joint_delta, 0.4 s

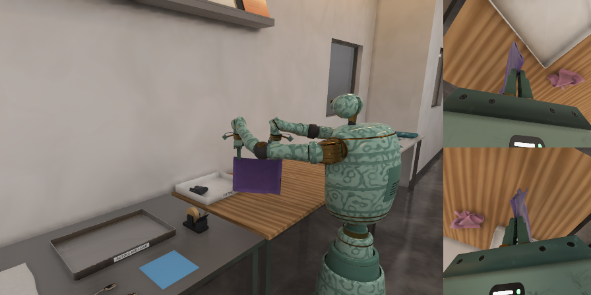R joints 99 -14 -76 66 134 -139 96, 455 113 273, 8 -11 -99, -58 80 -14, 4. L joints 90 25 -54 58 119 -135 -67, 631 239 271, 8 -10 -99, 58 -80 13, 6. Torso joints 322. Base. Camera -495 1449 706, 71 -67 -22, -69 -73 -1

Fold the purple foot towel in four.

R488519515474439493320498 L490526504525462553580502 B500500500
